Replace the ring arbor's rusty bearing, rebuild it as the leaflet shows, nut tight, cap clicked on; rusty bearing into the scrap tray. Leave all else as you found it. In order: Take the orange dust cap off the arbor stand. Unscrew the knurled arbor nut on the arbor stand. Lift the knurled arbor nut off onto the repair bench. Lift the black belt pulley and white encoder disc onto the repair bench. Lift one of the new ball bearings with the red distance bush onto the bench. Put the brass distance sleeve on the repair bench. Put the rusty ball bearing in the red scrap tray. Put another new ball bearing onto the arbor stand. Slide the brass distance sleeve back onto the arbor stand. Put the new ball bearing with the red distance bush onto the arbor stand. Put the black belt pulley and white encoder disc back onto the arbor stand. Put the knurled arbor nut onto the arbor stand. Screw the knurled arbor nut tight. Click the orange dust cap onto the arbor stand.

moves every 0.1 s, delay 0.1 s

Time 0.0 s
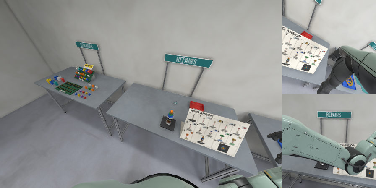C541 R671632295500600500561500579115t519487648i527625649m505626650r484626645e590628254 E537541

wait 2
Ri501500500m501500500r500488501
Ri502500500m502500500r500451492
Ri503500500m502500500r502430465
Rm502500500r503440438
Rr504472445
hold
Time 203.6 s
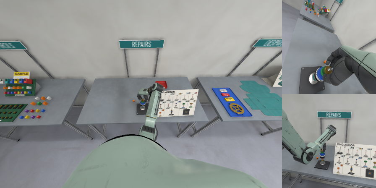C551 R504693385501600501410500544034t519529649i531582650m508583650r487548580e511651297 E482551

R500498500499469501500t500505500i500494500m500495500
Rt500505500i500494500m500495500
R500499499499497500500t500499500i500494500m500495500
Ri500494500m500495500
Rt500505499i499497499m500498499
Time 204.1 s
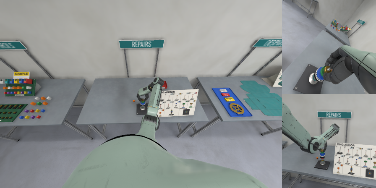C551 R504693385500600500400500509023t519532649i531574651m508576651r487548580e513645305 E482551

R501500500500501500500t501513497i499496498m500497498r500501497
R501500500t502519495i498494497m500495497r500500496
Rm500494497
R500500500500511500500i498492497m500492497r500500497
R499500500500528499500r500500497
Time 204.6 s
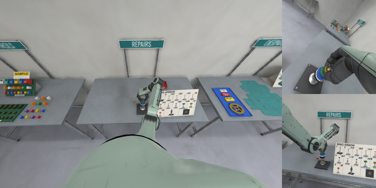C551 R504693385500600500401500512020t520535648i531574650m508576650r487548576e512646303 E482551

R499499500500539499500r500500497
R500499500501542500500r500501497
R500500500501541500500i499492498r500501497
R500499500501540500500
R500499500500538500500r500501497
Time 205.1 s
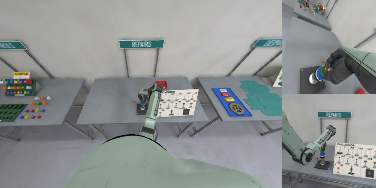C551 R504693385500600499434500575020t519535648i531573650m508575650r487549571e506659284 E482551

R500499500500536500500
R500499499501535499500
R500499499501534499500r500502498
R500499500500533499500
R500499500500533499500
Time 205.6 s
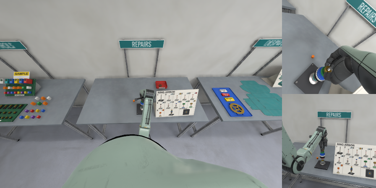C551 R504693385499600500496500600020t519535648i531573650m508576650r487551568e499663274 E482551

R500499499500534499500
R500499499500534500500
R500499499500534500500
R500499499499534499500
R500499499499536499500
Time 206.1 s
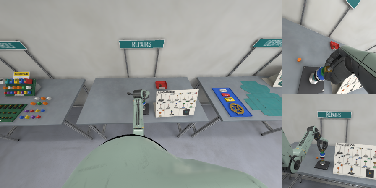C551 R504693385500600500563500578020t519536648i532574650m508576650r487552567e493663277 E482551

R500499499499538500500
R500499499499540500500
R500499499499541500500
R500499499500542500500
R500499499500542500500
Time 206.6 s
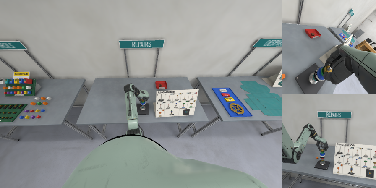C551 R504693385500600501599500512020t520535648i532574650m508575650r487552567e487654293 E482551

R500499499499532500500t501508499i499495499m500496499
R500499499499515500500t500501500i500501500m500500501
R500499499499502500500t500499500m500501500
R499500499499497500500i500501500
R500500499500488500500t500500499i500501499m500501499
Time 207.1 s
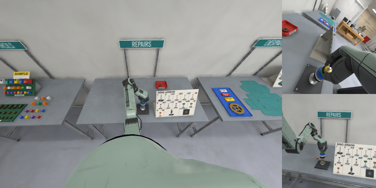C551 R504693385500600500599500485024t520533649i532576651m508577650r487552567e486649302 E482551

R500500500500473500500t500499500i500501500m500502500
R500500500500462500500t500495500i500505500m500506500r500500501
R500500499500458500500t499494500i499509500m500507500r500498505
R500500499501458501500t499496500i499507500m500504500r500498506
R500500500501459501500t500499500i499503500r500499506
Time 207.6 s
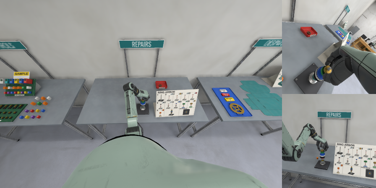C551 R504693385500600499587501549037t519528649i531584650m508583650r487550571e490659285 E482551

R500500500501461500500t500502500i500499500r500499506
R501500500501463500500r500499506
R500499500501465501500r500498505
R500499500501466501500
R501500500501466501500
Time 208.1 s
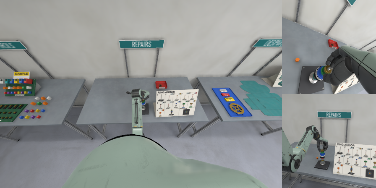C551 R504693385500600499541501591034t520530649i531583650m508583650r487549579e496664274 E482551

R501500501501467501500
R500499501501467501500
R500499501500466501500
R501500501500466501500
R501500501500466501500
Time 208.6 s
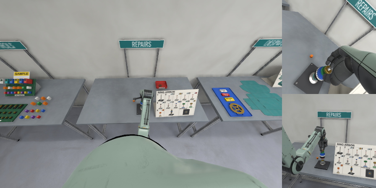C551 R504693385501600500472501596034t520530649i531583650m508583650r487548580e502662277 E482551

R501499500500464501500
R500499500500462501500
R500500501500460501500
R500500501499459501500
R501499500499459501500t500503500i500495500m500496500
